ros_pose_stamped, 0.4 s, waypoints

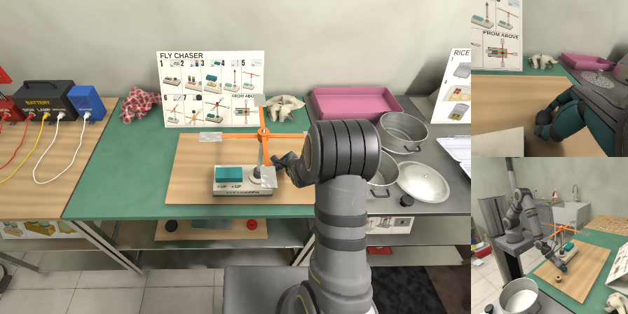R 539 7 27, 32 46 -83, 81 -58 0, 16, tips 13 17 105, 13 55 105, 5 36 61. Base. Head 1 50. Camera 16 160 698, 64 1 -77, 1 -100 0
pose: {position: {x: 0.5394, y: 0.0074, z: 0.0272}, orientation: {x: -0.851, y: -0.437, z: -0.259, w: 0.135}}
gripper: {position: 0.0156}
thumb: {thumb_x: 0.0130, thumb_y: 0.0174, thumb_z: 0.1046}
index: {index_x: 0.0132, index_y: 0.0549, index_z: 0.1054}
middle: {middle_x: 0.0054, middle_y: 0.0365, middle_z: 0.0613}
base: {forward: 0.0000, left: 0.0000, turn_left: 0.000}
head: {pan: 0.010, tilt: 0.880}

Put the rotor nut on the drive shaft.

pose: {position: {x: 0.5372, y: 0.0067, z: 0.0358}, orientation: {x: -0.851, y: -0.437, z: -0.259, w: 0.135}}
gripper: {position: 0.0002}
thumb: {thumb_x: 0.0131, thumb_y: 0.0266, thumb_z: 0.1028}
index: {index_x: 0.0139, index_y: 0.0470, index_z: 0.1032}
middle: {middle_x: 0.0055, middle_y: 0.0365, middle_z: 0.0571}
head: {pan: 0.009, tilt: 0.880}
